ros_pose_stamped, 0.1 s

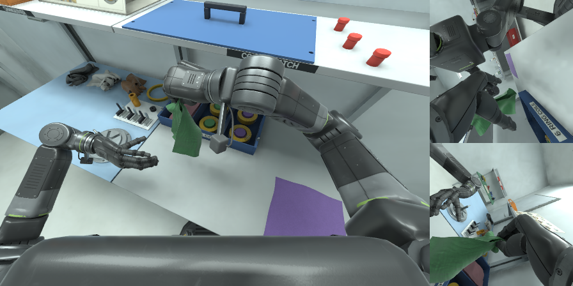R 385 95 326, 56 31 -77, 11 89 44, 0, tips 14 42 123, 22 51 126, 3 50 127, -12 47 122, -27 49 109. L 326 227 160, 50 -78 -37, 84 54 -1, 96, tips 15 11 123, 21 -102 125, 4 -105 125, -13 -104 122, -27 -100 105. Base. Head 0 54. Camera 81 2 576, 55 0 -83, 0 -100 0
right_pose: {position: {x: 0.3848, y: 0.0952, z: 0.3264}, orientation: {x: 0.119, y: 0.933, z: 0.200, w: 0.276}}
right_gripper: {position: 0.0000}
right_thumb: {thumb_x: 0.0143, thumb_y: 0.0418, thumb_z: 0.1234}
right_index: {index_x: 0.0221, index_y: 0.0510, index_z: 0.1259}
right_middle: {middle_x: 0.0032, middle_y: 0.0502, middle_z: 0.1266}
right_ring: {ring_x: -0.0123, ring_y: 0.0466, ring_z: 0.1220}
right_little: {little_x: -0.0271, little_y: 0.0489, little_z: 0.1093}
left_pose: {position: {x: 0.3264, y: 0.2269, z: 0.1596}, orientation: {x: 0.394, y: 0.727, z: -0.274, w: 0.491}}
left_gripper: {position: 0.0960}
left_thumb: {thumb_x: 0.0150, thumb_y: 0.0111, thumb_z: 0.1233}
left_index: {index_x: 0.0209, index_y: -0.1025, index_z: 0.1253}
left_middle: {middle_x: 0.0038, middle_y: -0.1052, middle_z: 0.1254}
left_ring: {ring_x: -0.0126, ring_y: -0.1040, ring_z: 0.1219}
left_little: {little_x: -0.0274, little_y: -0.0996, little_z: 0.1048}
base: {forward: 0.0000, left: 0.0000, turn_left: 0.000}
head: {pan: 0.000, tilt: 0.948}

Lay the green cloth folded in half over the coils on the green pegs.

right_pose: {position: {x: 0.3847, y: 0.0952, z: 0.3265}, orientation: {x: 0.118, y: 0.933, z: 0.200, w: 0.276}}
right_thumb: {thumb_x: 0.0243, thumb_y: 0.0916, thumb_z: 0.0863}
right_index: {index_x: 0.0170, index_y: 0.0179, index_z: 0.1058}
right_middle: {middle_x: 0.0060, middle_y: 0.0304, middle_z: 0.1153}
right_ring: {ring_x: -0.0123, ring_y: 0.0465, ring_z: 0.1220}
right_little: {little_x: -0.0272, little_y: 0.0488, little_z: 0.1093}
left_pose: {position: {x: 0.3333, y: 0.2217, z: 0.1680}, orientation: {x: 0.431, y: 0.696, z: -0.307, w: 0.486}}
left_thumb: {thumb_x: 0.0150, thumb_y: 0.0120, thumb_z: 0.1235}
left_index: {index_x: 0.0209, index_y: -0.1060, index_z: 0.1245}
left_middle: {middle_x: 0.0038, middle_y: -0.1061, middle_z: 0.1253}
left_ring: {ring_x: -0.0126, ring_y: -0.1068, ring_z: 0.1219}
left_little: {little_x: -0.0281, little_y: -0.1034, little_z: 0.1024}
base: {forward: 0.0001, left: 0.0001, turn_left: 0.000}
head: {pan: -0.001, tilt: 0.948}
